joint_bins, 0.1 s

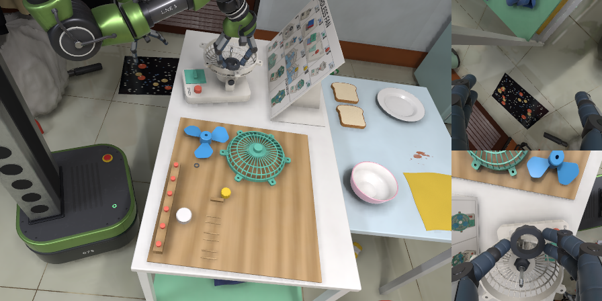R joints -8 11 96 -11 -70 -164, 593 -167 998, -2 -1 -100, -99 14 2, 42, tips 0 -30 146, 12 29 147, -12 29 147. L joints 14 1 62 0 -80 1, 420 307 720, 37 11 -92, -89 -25 -39, 126, tips 0 75 145, 12 -74 147, -12 -74 147. Torso joints 776. Base. Camera 258 -885 1578, 28 55 -79, 94 -32 11

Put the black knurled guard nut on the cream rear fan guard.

121 134 122 127 128 130 80 128 128 128 128 128 128 128 128 128 128 128 128 128 128 128 255 128 128 128 128 128 128 128 128 128 128 128 128 128
